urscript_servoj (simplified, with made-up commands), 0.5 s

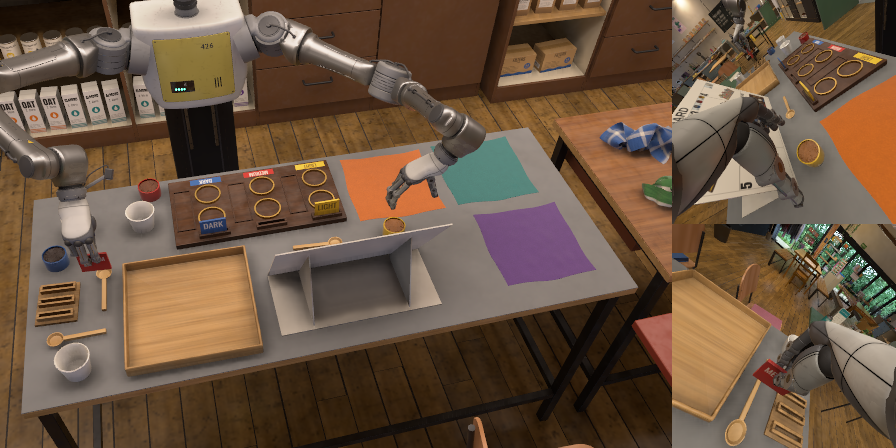R joints 87 78 -84 95 -106 53 -131, 688 -325 976, 6 0 -100, 100 -6 6, 1, tips 17 42 135, 26 59 135, 6 59 136, -11 47 60. L joints 61 62 -27 57 105 -107 -78, 665 493 974, 0 0 -100, 1 100 0, 104, tips 9 10 133, 25 -112 135, 6 -113 135, -11 -113 131. Torso joints 644. Base. Camera 1811 -68 2231, -64 20 -74, 26 97 3
right: servoj([1.5203, 1.3571, -1.4725, 1.6605, -1.8560, 0.9252, -2.2881])
right: rq_move(253)
right: set_thumb([0.017, 0.042, 0.135])
right: set_index([0.026, 0.059, 0.135])
right: set_middle([0.006, 0.059, 0.136])
right: set_ring([-0.011, 0.047, 0.060])
left: servoj([1.0679, 1.0808, -0.4669, 0.9928, 1.8349, -1.8687, -1.3592])
left: rq_move(0)
left: set_thumb([0.009, 0.010, 0.133])
left: set_index([0.025, -0.112, 0.135])
left: set_middle([0.006, -0.113, 0.135])
left: set_ring([-0.011, -0.113, 0.131])
set_torso([0.644])
set_base([0.000, 0.000, 0.0000])

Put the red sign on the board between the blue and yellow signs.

right: servoj([1.5883, 1.2201, -1.4407, 1.8659, -1.9911, 1.1190, -1.9583])
right: rq_move(255)
right: set_thumb([0.017, 0.058, 0.129])
right: set_index([0.024, 0.051, 0.132])
right: set_middle([0.006, 0.050, 0.132])
right: set_ring([-0.011, 0.046, 0.060])
set_base([0.000, 0.000, 0.0003])
